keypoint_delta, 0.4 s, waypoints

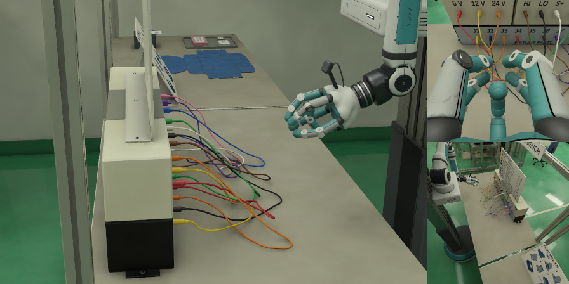R 189 480 1390, -90 43 -11, 27 73 63, 28, tips 0 -25 147, 24 -7 146, 12 16 146, 13 -17 93, -19 -6 147. Base. Camera 716, 0 35 94, 100 0 0

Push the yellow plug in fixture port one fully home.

R453597393507519500517521506t500500500i500500500m500501500r500500500l500500500 B500500500
